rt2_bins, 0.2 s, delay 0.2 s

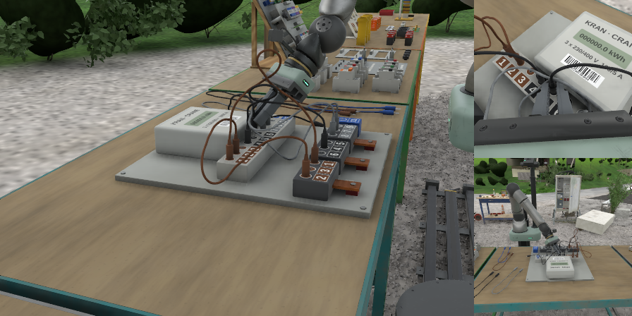R 512 373 887, 49 50 -71, 72 -70 1, 11. Base. Camera 195 1307 1170, 34 -87 -35, -93 -36 -1

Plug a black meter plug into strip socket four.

0 128 128 128 130 127 128 255 128 128 128
